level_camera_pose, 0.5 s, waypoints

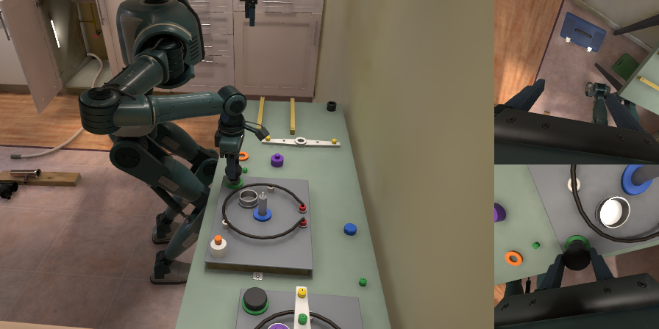R -38 651 872, 1 100 1, -15 1 -99, 45. L 11 491 1727, 0 100 0, 16 0 -99, 110. Base. Camera 741, 0 59 81, 100 0 0
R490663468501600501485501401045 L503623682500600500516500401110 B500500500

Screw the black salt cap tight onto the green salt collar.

R490667468501600501484501401036
